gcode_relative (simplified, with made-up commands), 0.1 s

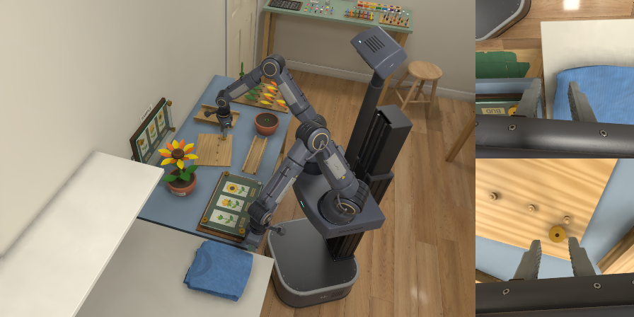R 432 -479 64, 0 1 -100, 14 -99 -1, 35. L 443 240 108, 0 0 -100, 60 80 0, 35. Base. Camera 697 913 1335, -17 -67 -72, -98 22 2

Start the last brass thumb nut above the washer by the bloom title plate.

T1 G91 G1 X-0.2 Y-0.5 Z-0.4
